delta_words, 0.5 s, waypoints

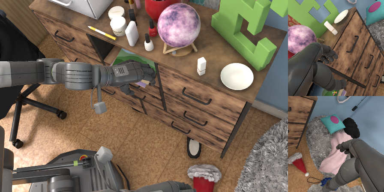R -52 627 47, 0 100 0, 98 0 22, 96, tips 15 -12 123, 21 106 124, 4 106 125, -13 107 122, -28 104 102. L -121 683 381, 19 97 13, -92 23 -33, 60, tips 15 -9 124, 21 -84 126, 4 -84 125, -13 -84 122, -27 -89 109. Camera 911, -15 88 45, 99 16 0

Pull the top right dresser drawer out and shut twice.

R right 0 L right 40 down 50 near 60 tipaway 10 ccw 10 tipright 17 close 26t501480498i500514499m500509499r500507500l500509500
